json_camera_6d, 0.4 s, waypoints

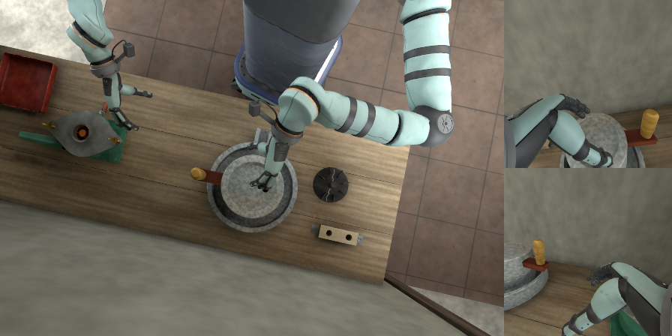R -273 -140 901, 56 29 78, -39 92 -7, 75, tips 12 -4 105, 18 83 105, 3 83 106. L 3 -6 824, -53 12 84, -12 -99 6, 69, tips 12 2 104, 18 -81 106, 4 -80 105. Base. Camera 1076, 1 -6 -100
{"right": {"position": [-0.273, -0.140, 0.901], "rotation": [0.734, 0.264, -0.625, -0.387, 0.920, -0.066], "gripper": 0.075, "thumb": [0.012, -0.004, 0.105], "index": [0.018, 0.083, 0.105], "middle": [0.003, 0.083, 0.106]}, "left": {"position": [0.003, -0.006, 0.824], "rotation": [-0.837, 0.069, -0.542, -0.124, -0.990, 0.065], "gripper": 0.069, "thumb": [0.012, 0.002, 0.104], "index": [0.018, -0.081, 0.106], "middle": [0.004, -0.080, 0.105]}, "base": [0.000, 0.000, 0.000]}

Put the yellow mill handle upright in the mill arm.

{"right": {"position": [-0.273, -0.140, 0.901], "rotation": [0.734, 0.264, -0.626, -0.387, 0.920, -0.066], "gripper": 0.075, "thumb": [0.012, -0.004, 0.105], "index": [0.017, 0.083, 0.106], "middle": [0.003, 0.083, 0.105]}, "left": {"position": [0.009, -0.007, 0.824], "rotation": [-0.840, 0.072, -0.538, -0.125, -0.990, 0.062], "gripper": 0.070, "thumb": [0.013, 0.002, 0.104], "index": [0.018, -0.081, 0.106], "middle": [0.004, -0.081, 0.105]}, "base": [0.000, 0.000, 0.000]}
